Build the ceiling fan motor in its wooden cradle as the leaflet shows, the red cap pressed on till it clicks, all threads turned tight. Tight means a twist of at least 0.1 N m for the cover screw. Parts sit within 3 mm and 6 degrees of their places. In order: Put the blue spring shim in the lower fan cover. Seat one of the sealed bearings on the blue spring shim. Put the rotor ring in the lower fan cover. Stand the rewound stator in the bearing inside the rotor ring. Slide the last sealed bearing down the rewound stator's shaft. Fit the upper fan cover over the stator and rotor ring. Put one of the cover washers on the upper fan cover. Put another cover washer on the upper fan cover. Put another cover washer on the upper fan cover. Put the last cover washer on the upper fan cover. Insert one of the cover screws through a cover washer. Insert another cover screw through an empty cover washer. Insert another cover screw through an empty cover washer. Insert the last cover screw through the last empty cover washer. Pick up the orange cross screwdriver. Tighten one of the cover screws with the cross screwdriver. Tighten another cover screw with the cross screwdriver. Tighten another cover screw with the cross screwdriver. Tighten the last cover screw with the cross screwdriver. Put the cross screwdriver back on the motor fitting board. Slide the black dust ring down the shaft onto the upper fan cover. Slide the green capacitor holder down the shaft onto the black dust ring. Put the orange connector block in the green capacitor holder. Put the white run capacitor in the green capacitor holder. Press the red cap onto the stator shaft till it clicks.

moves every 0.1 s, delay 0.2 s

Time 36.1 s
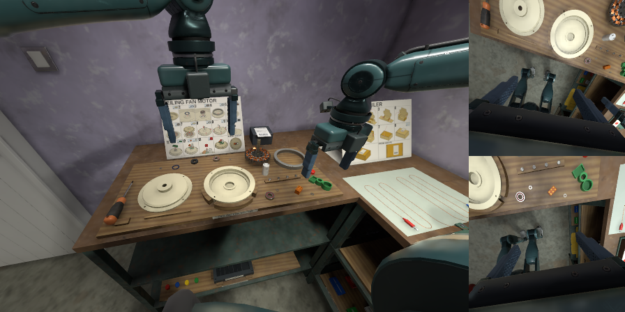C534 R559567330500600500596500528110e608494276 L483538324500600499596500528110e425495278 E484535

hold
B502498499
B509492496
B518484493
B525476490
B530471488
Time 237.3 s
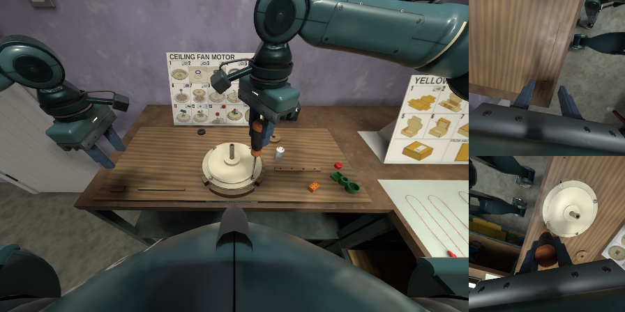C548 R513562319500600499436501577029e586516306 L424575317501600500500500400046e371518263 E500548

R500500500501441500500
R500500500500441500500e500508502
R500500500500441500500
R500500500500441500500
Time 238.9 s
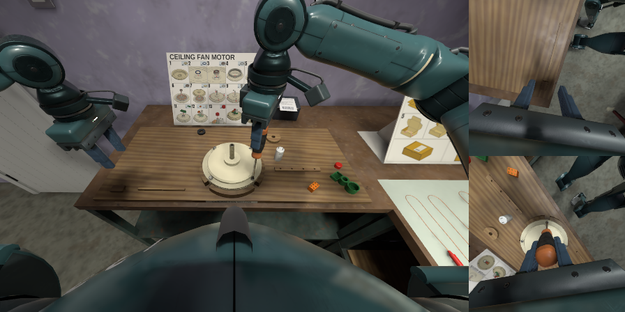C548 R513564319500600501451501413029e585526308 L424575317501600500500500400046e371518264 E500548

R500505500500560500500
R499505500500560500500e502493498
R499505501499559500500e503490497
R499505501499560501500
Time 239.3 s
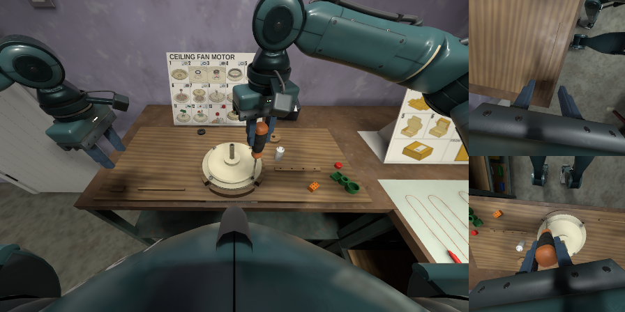C548 R513564320501600501402501481029e586523308 L424575317501600500500500400046e371518264 E500548

R500505500500560501500
R499505500500560501500
R499505501500560501500e503493497
R499505501499560501500e503491496
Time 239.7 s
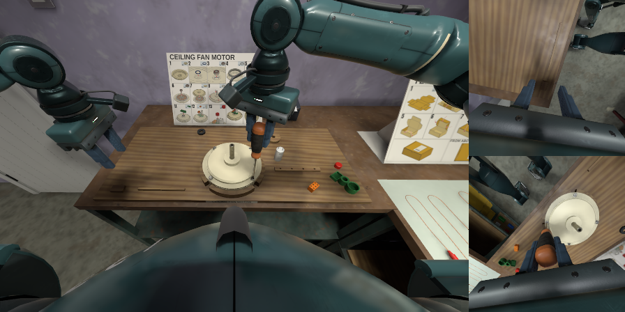C548 R513564320502600500422501563029e586519307 L424575317501600500500500400046e371518264 E500548

R499505501500560502500e504493496
R499505500500560501500e504493496
R499505500500560501500e503492496
R499505501500560501500e503492496
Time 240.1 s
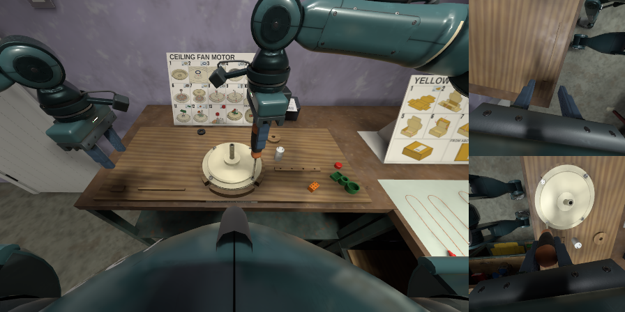C548 R513564320502600499499501600029e586515305 L424575317501600500500500400046e371518264 E500548

R499505501500559502500e503491495
R499505501500560502500
R499505500501560501500
R499505500501560501500
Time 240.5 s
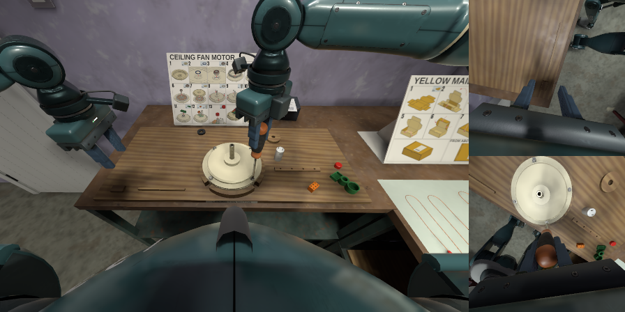C548 R513564320501600499576500565029e586510303 L424575317501600500500500400046e371518264 E500548

R499504501501560501500e500487494
R499504501500560501500e499485493
R499504501500560501500e498486493
R499504500501558501500
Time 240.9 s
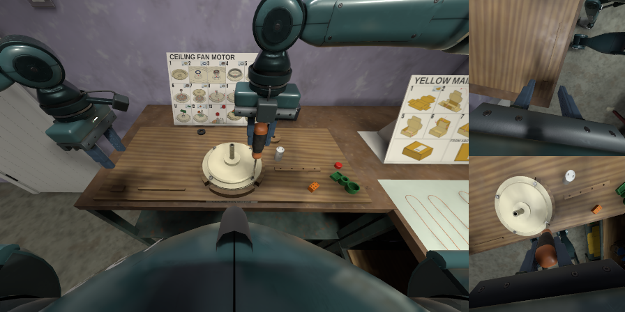C548 R513564319500600499598500483029e586505301 L424575317501600500500500400046e371518264 E500548

R499504500501544501500
R500500501499479500500e501504502
R500500502499465500500
hold
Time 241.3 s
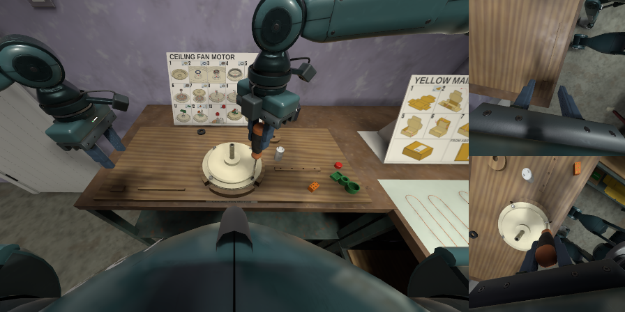C548 R513564319500600500559500419029e585500299 L424575317501600500500500400046e371518264 E500548

hold
hold
R500493500
R500486500501495500500
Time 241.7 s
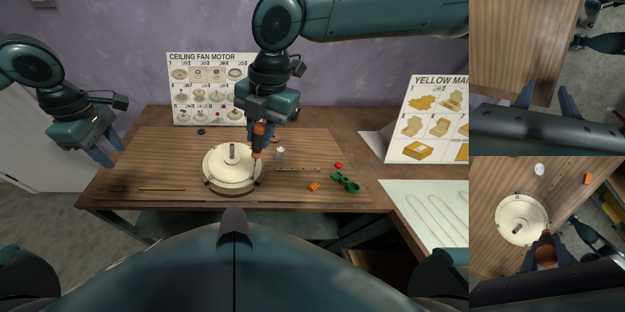C548 R513564319500600499580499440029e585501299 L424574317501600500500500400046e371518263 E500548

R498484499501475500500
R496492499500455499500
R493497500500445499500e493510509
R489497500500443500500e491508508
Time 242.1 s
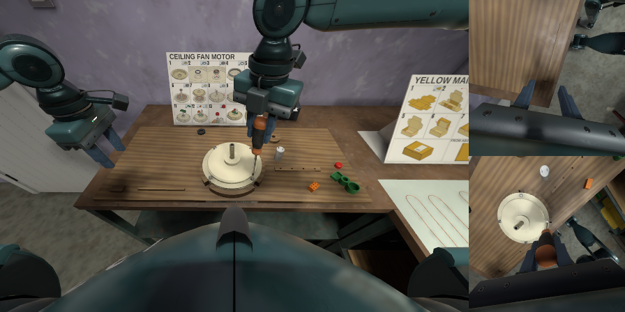C548 R513560319500600500589500454029e585501299 L424574317501600500500500400046e371518264 E500548

R486497499501442500500e488509509
R484498499500443500500e486510510
R482498499500443500500e483509510
R481498500500443500500e482510510
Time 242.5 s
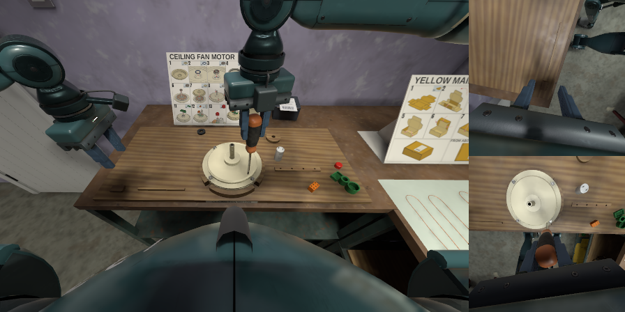C548 R509558319501600500594499535029e582505303 L424575317501600500500500400046e371518263 E500548

R479499500501443500500e480510510
R479500500501442500500e479510509
R479500500500442500500e479510508
R479500501500442500500e479510507
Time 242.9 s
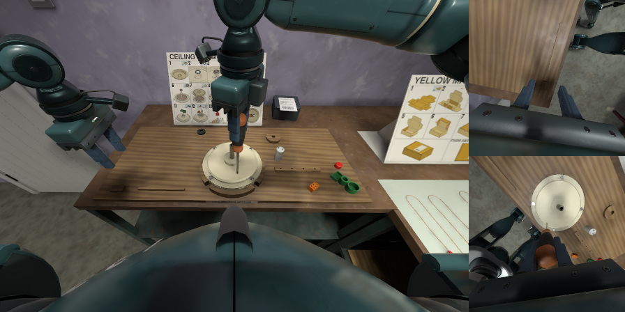C548 R500558319501600501536499593029e574510307 L424575317501600500500500400046e371518263 E500548

R479501501500443500500e480509506 L500500500
R480502500501443500500e481509505
R481502500501442500500e481511505
R483503501500442499500e482510504
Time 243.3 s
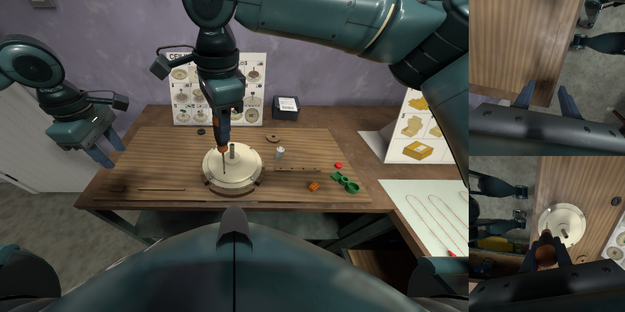C548 R491558319501600501453500588029e565514311 L424575317501600500500500400046e371518263 E500548

R486503501500443499500e484509503
R489503501500443500500e489508502
R492503501500442500500e491509502
R494503500500442500500e495505501
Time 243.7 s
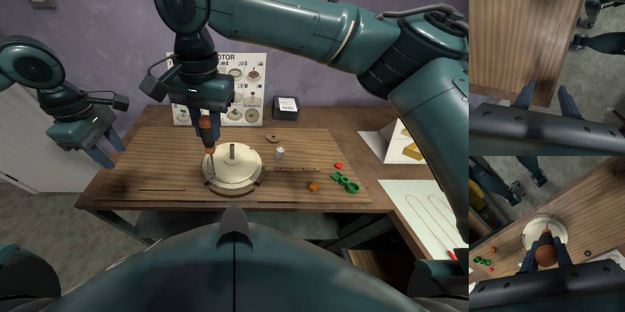C548 R484559319501600501402501522029e557518312 L424575317501600500500500400046e371518263 E500548

R497502500500443500500e499496499
R499500500501447500500
R500499500500466500500
hold
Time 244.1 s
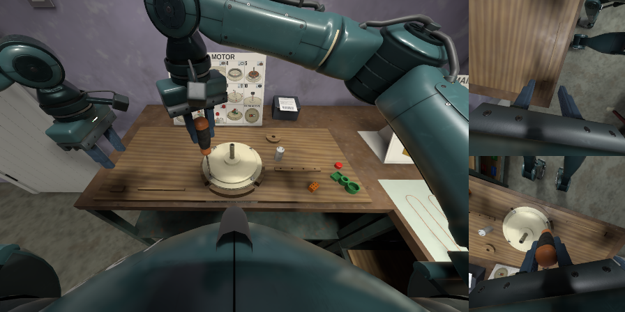C548 R481560320501600501420501440029e555519313 L424575317501600500500500400046e371518263 E500548

R500500500500498500500
hold
hold
hold
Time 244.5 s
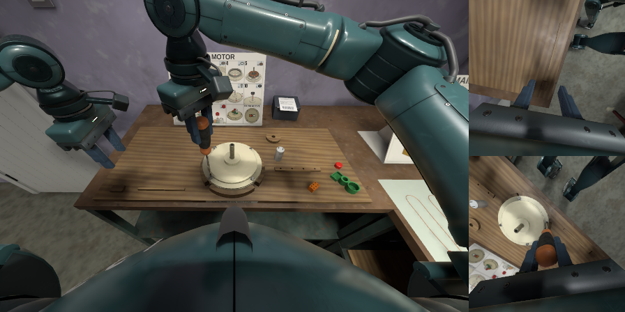C548 R481560320500600501441501419029e554520313 L424575317501600500500500400046e371518263 E500548

R499501502500482500500e500500500
R498504504499467500500
R499508503499475500500
R500510501500495500500
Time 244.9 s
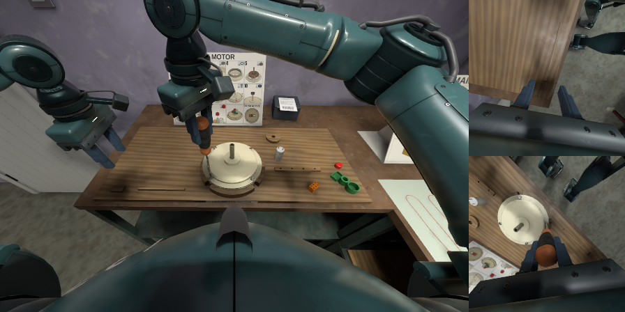C548 R481561320500600501450501414029e554520313 L424575317501600500500500400046e371518263 E500548

R500507500500523500500
R500503501500547500500e502495499
R500503501500557500500
R500503500500560500500
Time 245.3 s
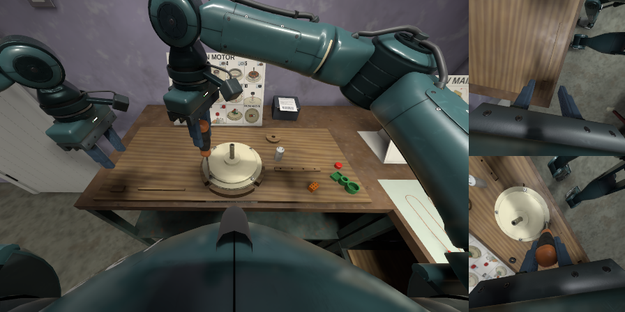C548 R480563321500600500457500410029e554523313 L424575317501600500500500400046e371518264 E500548

R499503500500560500500e501492498
R499503500500560500500
R499503500500560500500
R499503500500561500500e502492498
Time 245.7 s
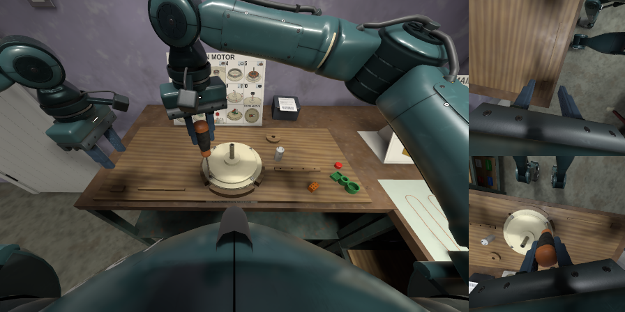C548 R481563321500600500404500473029e554519313 L424575317501600500500500400046e371518264 E500548

R499503501500561501500
R499503501500560501500e501492498
R499503501500560501500
R498503500500560501500e502491497
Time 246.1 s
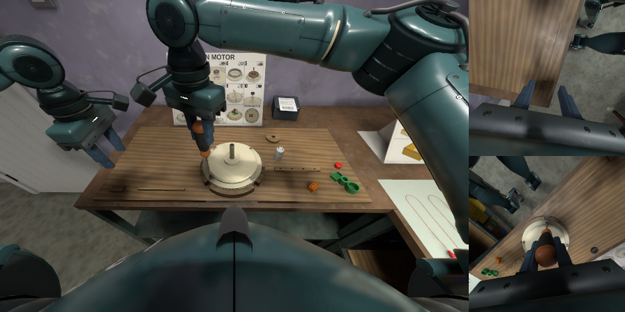C548 R481563321501600500418501558029e555515312 L424575317501600500500500400046e371518264 E500548

R498503500500561501500
R498503500500560501500e502489496
R498503501500561501500
R498503501501561501500e502488495
